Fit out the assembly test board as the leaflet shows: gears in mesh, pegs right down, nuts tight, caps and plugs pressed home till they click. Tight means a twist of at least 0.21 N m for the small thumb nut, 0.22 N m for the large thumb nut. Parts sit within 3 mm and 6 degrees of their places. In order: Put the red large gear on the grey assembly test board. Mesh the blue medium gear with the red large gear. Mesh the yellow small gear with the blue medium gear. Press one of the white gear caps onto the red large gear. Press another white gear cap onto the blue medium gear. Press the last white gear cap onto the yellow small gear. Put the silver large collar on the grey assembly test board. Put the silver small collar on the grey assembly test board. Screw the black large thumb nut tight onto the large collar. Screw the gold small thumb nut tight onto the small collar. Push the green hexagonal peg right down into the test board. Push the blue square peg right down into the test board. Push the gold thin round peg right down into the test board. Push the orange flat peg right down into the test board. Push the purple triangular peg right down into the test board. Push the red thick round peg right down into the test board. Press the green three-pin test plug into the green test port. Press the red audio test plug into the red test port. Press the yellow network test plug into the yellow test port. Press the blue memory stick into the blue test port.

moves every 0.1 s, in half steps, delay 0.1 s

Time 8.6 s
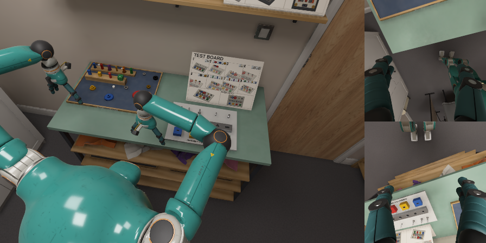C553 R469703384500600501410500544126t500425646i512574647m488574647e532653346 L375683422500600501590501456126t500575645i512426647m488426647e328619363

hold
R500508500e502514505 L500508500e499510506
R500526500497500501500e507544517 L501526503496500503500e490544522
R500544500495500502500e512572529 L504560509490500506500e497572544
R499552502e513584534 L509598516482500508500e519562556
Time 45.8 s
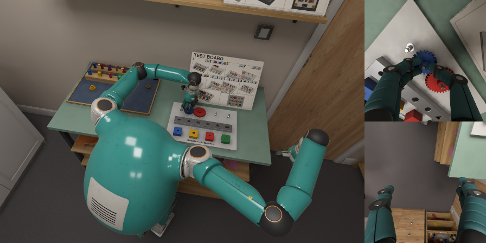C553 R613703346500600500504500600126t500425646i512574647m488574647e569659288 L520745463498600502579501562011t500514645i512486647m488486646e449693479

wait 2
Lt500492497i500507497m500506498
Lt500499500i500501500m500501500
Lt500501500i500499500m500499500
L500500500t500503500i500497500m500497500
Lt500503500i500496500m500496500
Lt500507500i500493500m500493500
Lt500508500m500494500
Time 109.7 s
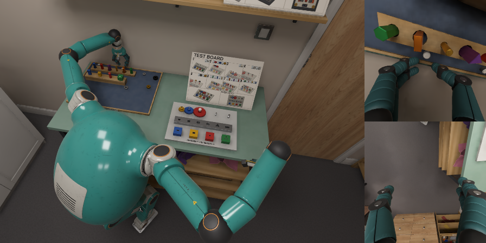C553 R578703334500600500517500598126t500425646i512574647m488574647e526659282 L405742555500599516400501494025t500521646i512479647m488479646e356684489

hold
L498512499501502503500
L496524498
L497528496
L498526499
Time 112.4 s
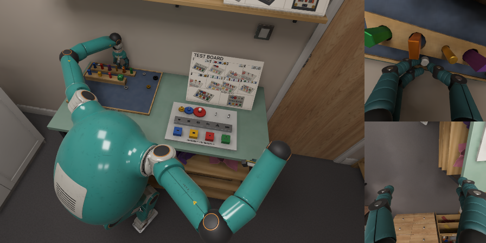C553 R578703334500600500517500598126t500425646i512574647m488574647e526659282 L404747555499599517400499495008t500512645i512484647m488490645e356686489

L502488501t500499500i500504499m500497501
L500492500t500499500
Li500503499
Lt500499499m500498500
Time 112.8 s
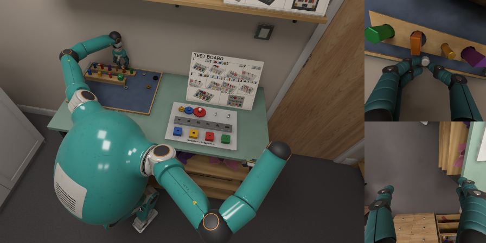C553 R578703334500600500517500598126t500425646i512574647m488574647e526659282 L404745555499599517400499495010t500514646i512485647m488487646e356685489

Li500502499
hold
Lt500497499i500503499m500501500
Lt500494498i500506498m500503499
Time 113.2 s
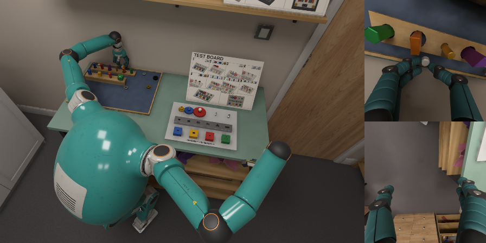C553 R578703334500600500517500598126t500425646i512574647m488574647e526659282 L404745555499599517400499495012t500514645i512485647m488486646e356685489

L511496501t500492497i500508497m500505498
L531492501t500493498
L559492496t500495499i500507498m500501500
L584496489t500506502i500497502m500497502
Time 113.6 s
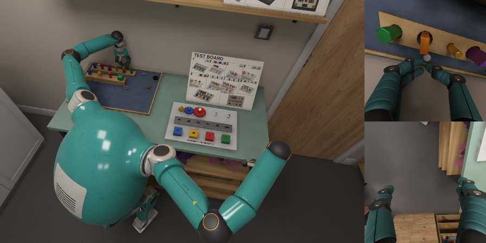C553 R578703334500600500517500598126t500425646i512574647m488574647e526659282 L409744556499599517400499495000t500507643i512491644m488490644e358686490

L602500485
L607500483e573512524
L602500471500504500500
L587500454500514500500
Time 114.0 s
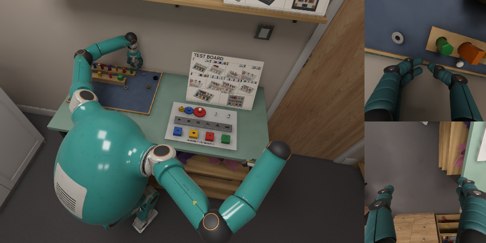C553 R578703334500600500517500598126t500425646i512574647m488574647e526660282 L431744552499599517400499495009t500514645i512487647m488487646e372689495

L560500435500524500500
L532502420500532500500
L511506417500534500500
L504508425500530500500
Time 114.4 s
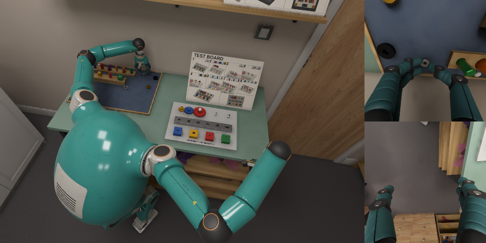C553 R578703334500600500517500598126t500425646i512574647m488574647e526660282 L443744537501598517401499515010t500514645i512487647m488487646e375690496

L501512444498520499500
L500514470498510499500
L500516488
L499516497
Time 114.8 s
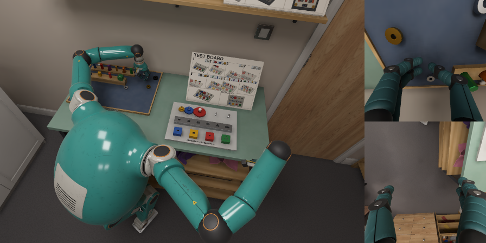C553 R578703334500600500517500598126t500425646i512574647m488574647e526660282 L443746527504598517404499528010t500514645i512487647m488487646e370690495

L500512500
L499506502
hold
L500500500
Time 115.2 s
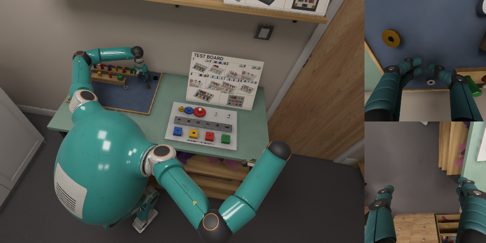C553 R578703334500600500517500598126t500425646i512574647m488574647e526660282 L443749527504599517404499528010t500514645i512487647m488487646e370691495

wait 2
L500482500t500508500i500493500m500492500
L496462503
L481442515501494498500t500506500i500494500
L463434530502486496500
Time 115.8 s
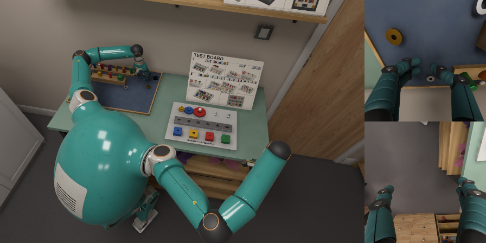C553 R578703334500600500517500598126t500425646i512574647m488574647e526660282 L443744527504599517404499528020t500520645i512482647m488482646e369689495

L439446549505482496500
L420466563503480495500
L410484569504478493500
L407498570504476493500e453474474
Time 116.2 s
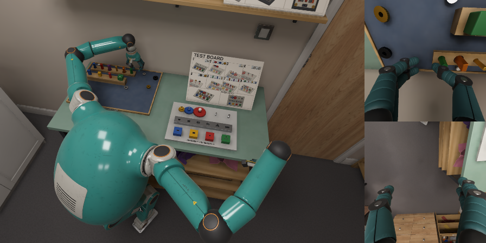C553 R578703334500600500517500598126t500425646i512574647m488574647e526660282 L430733537505598520401502515025t500522645i512480647m488479646e361683491

L413512569505478496500
L424522561505482496500
L445534543503488495500
L465534527502492496500
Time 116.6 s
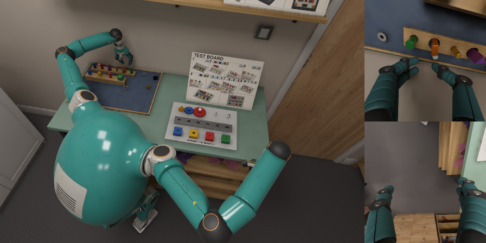C553 R578703334500600500517500598126t500425646i512574647m488574647e526660282 L411735551506597523400506499025t500522645i512480647m488479646e353680487

L483528514
L495518504
L500510500
hold
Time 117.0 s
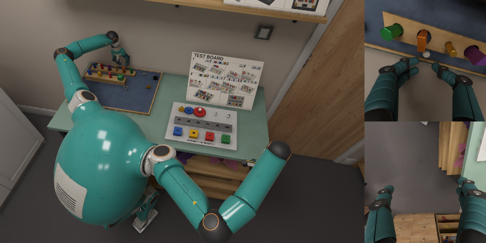C553 R578703334500600500517500598126t500425646i512574647m488574647e526660282 L406741555507597524400508496025t500522645i512480647m488479646e352681486

L500502500
hold
hold
hold
L500512500502500501500
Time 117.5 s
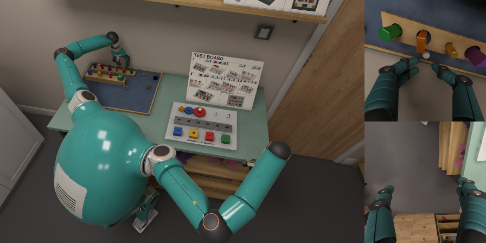C553 R578703334500600500517500598126t500425646i512574647m488574647e526660282 L406742555507597524400508496025t500522645i512480647m488479646e352681486

L501524498
L501530498
L500528500
L500520500499498502500
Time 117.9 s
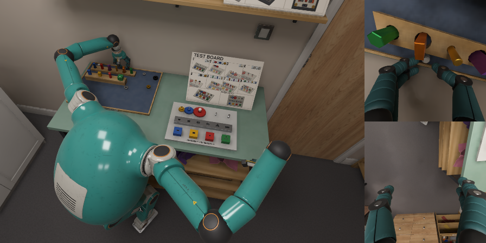C553 R578703334500600500517500598126t500425646i512574647m488574647e526660282 L406747555506597525400507496025t500522645i512480647m488479646e352683486

L500510500
L500506500
L500504500
hold
hold
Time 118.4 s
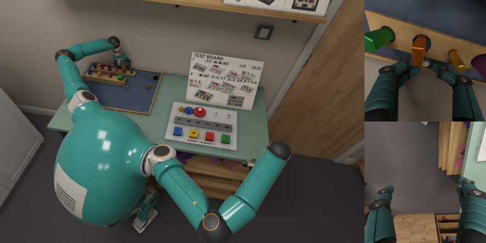C553 R578703334500600500517500598126t500425646i512574647m488574647e526660282 L406749555505597525400507495025t500522645i512479647m488479646e352684487

hold
Lt500496500i500505500m500504500
L502500501500502500500
L511500504500506500500t500495500i500506500m500504500
L522498505500508500500t500495500i500505499m500504500
L541498500500512500500t500498499i500502499m500502499
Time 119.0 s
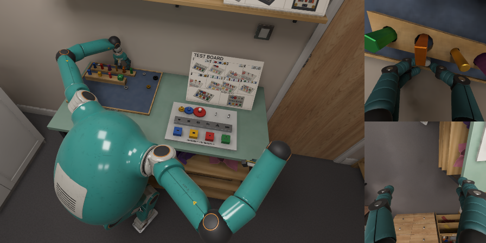C553 R578703334500600500517500598126t500425646i512574647m488574647e526660282 L408749556506597524400506498016t500517645i512485647m488483646e353684487

L557498492500514500500t500493497i500506498m500506498
L575500488500510500500t500489495i500509497m500509497
L586500485t500501501i500499501m500499501
L593500484t500499500i500501500m500501500
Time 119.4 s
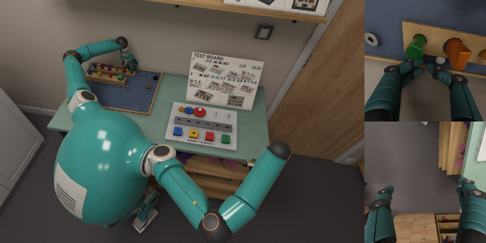C553 R578703334500600500517500598126t500425646i512574647m488574647e526660282 L424749554508597524400507506001t500509642i512491645m488490644e362689492

L595500484t500506503i500496502m500497502
L593500484
L588500484t500503502
L577500480
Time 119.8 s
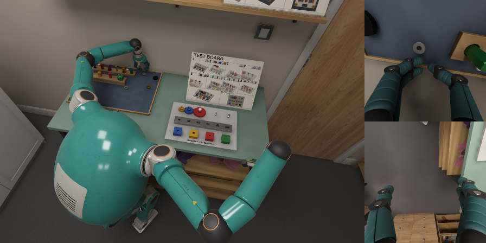C553 R578703334500600500517500598126t500425646i512574647m488574647e526660282 L442749551508597524400506506009t500514645i512488646m488487646e373693496

L560500478i500499500
L541502479
L525504484
L514504492
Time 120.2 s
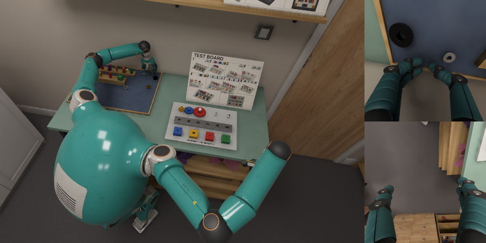C553 R578703334500600500517500598126t500425646i512574647m488574647e526660282 L454749546508597524400506505010t500514646i512487646m488487646e384695497

L504502497
hold
hold
L500480500t500504500i500494501m500496500
L493458501t500507500i500491501m500494500e496476500
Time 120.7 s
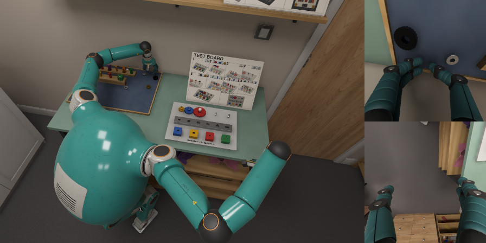C553 R578703334500600500517500598126t500425646i512574647m488574647e526660282 L455749546508597524400506506010t500514646i512487646m488487646e385695498

L464442508498496499500t500506500i500494500e474464497
L428444515497492501500t500503500i500498500
L398462520496490500500
L383482523496490500500
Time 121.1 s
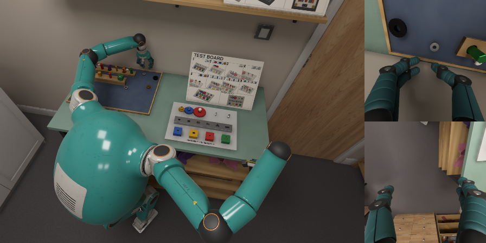C553 R578703334500600500517500598126t500425646i512574647m488574647e526659282 L445737548507597523400507502023t500521646i512481647m488481646e379689497

L376498523495488502500
L387510520495490502500
L411522517497492501500
L439528512499494502500
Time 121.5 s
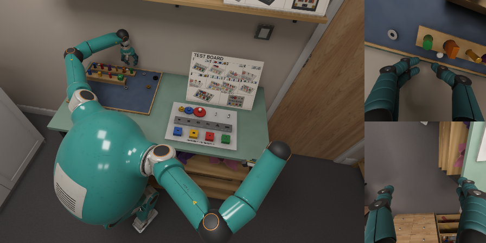C553 R578703334500600500517500598126t500425646i512574647m488574647e526659282 L419738552505598520400506494023t500521646i512481647m488481646e362684492

L467526507
L487520502
L496512500
L500504500
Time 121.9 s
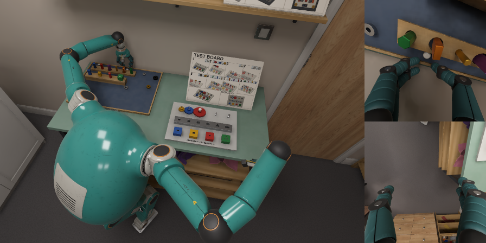C553 R578703334500600500517500598126t500425646i512574647m488574647e526659282 L412743553504598520400505492023t500521646i512481647m488481646e357684489

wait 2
L500502500
hold
L500500500
hold
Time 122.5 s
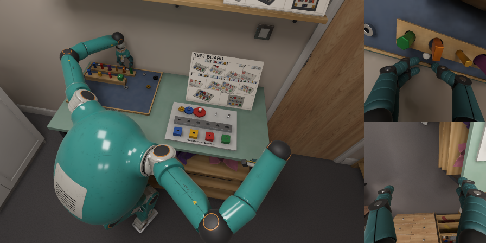C553 R578703334500600500517500598126t500425646i512574647m488574647e526659282 L412743553504598520400505492023t500521646i512481647m488481646e357685489

L500502500
L499516497
L499530497498500499500
L499528497
L500520500
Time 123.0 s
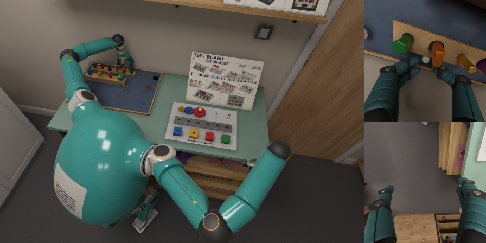C553 R578703334500600500517500598126t500425646i512574647m488574647e526659282 L412747553504598519401506492023t500521646i512481647m488481646e357686489

L500510500
L498506499
hold
hold
hold
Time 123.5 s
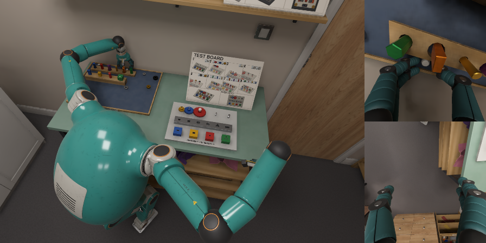C553 R578703334500600500517500598126t500425646i512574647m488574647e526659282 L412749553504598519401506492022t500520645i512481647m488481646e356687489

Lt500495500i500506500m500505500
L499500497
Lt500495500m500505500
Lt500496498i500504498m500503499
Lt500492497i500508497m500506498
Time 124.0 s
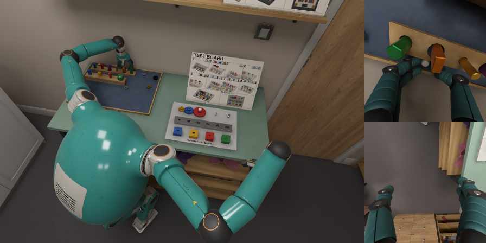C553 R578703334500600500517500598126t500425646i512574647m488574647e526659282 L412749552504598519401506492013t500516646i512485647m488486646e356686489

Lt500490496i500509496m500507497
Li500509497
Lt500494498i500508497m500502499
Lt500499499i500506498m500497501
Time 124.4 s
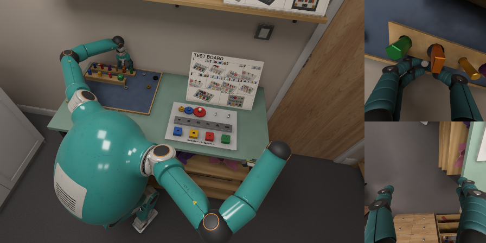C553 R578703334500600500517500598126t500425646i512574647m488574647e526659282 L412749552504598519401506492007t500513644i512485647m488492644e356686489

Lt500501500i500505499m500495502
L502500501i500504499
L503500506500502500500t500498500m500498501
L507498513500504500500t500496499
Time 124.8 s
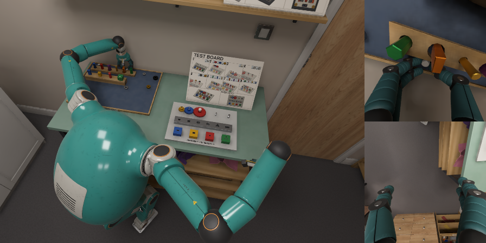C553 R578703334500600500517500598126t500425646i512574647m488574647e526659282 L412749553504598519400506492011t500515645i512486647m488488645e356686489

L515498510500510500500i500504499m500501500
L527498505500518500500
L542498498502516501500
L554500493502514501500t500497499
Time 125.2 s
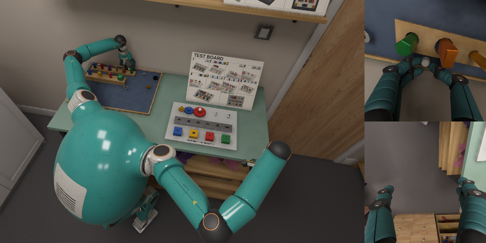C553 R578703334500600500517500598126t500425646i512574647m488574647e526659282 L417749554506598518400506501010t500514645i512485647m488489645e359688491

L559502489500518500500
L552500488500522500500t500498499m500499500
L540500485500518500500
L526502485500512500500e508496502
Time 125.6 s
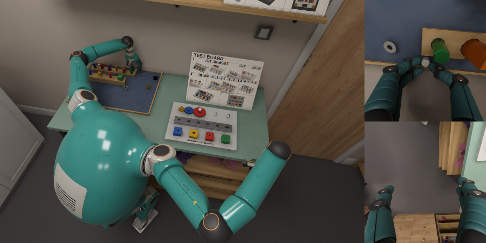C553 R578703334500600500517500598126t500425646i512574647m488574647e526659282 L428749552508598518401505515010t500515645i512485647m488489645e366691493

L512502491500506500500
hold
Lt500497499m500501500
hold
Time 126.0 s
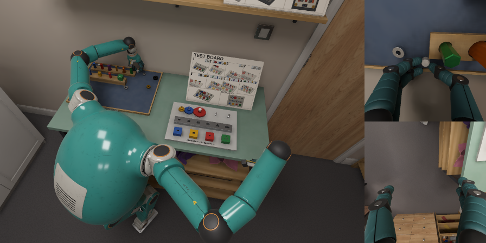C553 R578703334500600500517500598126t500425646i512574647m488574647e526659282 L431749550508598518402505519011t500515645i512486647m488488645e367690494

hold
Lt500498500i500502499
Lt500501500i500501500m500499500
Lt500502500i500498500m500498500
Lt500503500i500497500m500496500
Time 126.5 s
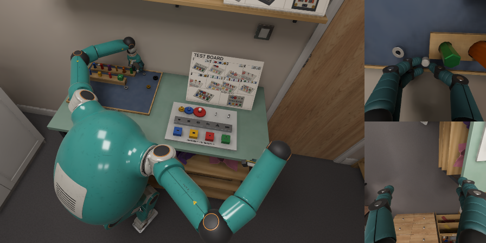C553 R578703334500600500517500598126t500425646i512574647m488574647e526659282 L431749550509598518402505519012t500516645i512485647m488489645e367690494

Lt500504500i500496500m500495500
Li500495500m500494501
Lt500503500m500495501
Lm500496501
